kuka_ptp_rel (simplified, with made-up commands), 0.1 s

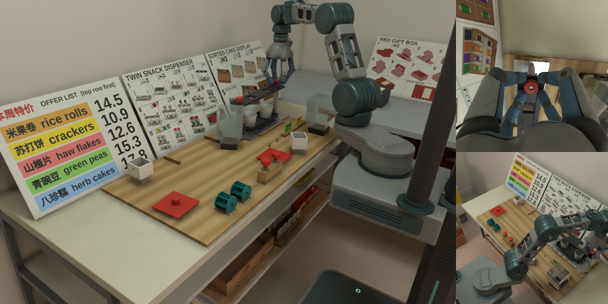R joints 29 -3 27 74 2 79 -168, 596 -278 169, 0 0 -100, -76 64 0, 37, tips 0 -28 157, 28 0 157, 0 28 158, -28 0 157. Torso joints 581. Base. Camera -133 1082 607, 52 -72 -45, -81 -59 2

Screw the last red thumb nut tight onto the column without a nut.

PTP_REL {A1 0.00, A2 0.06, A3 0.03, A4 -0.03, A5 -0.08, A6 0.01, A7 0.02}
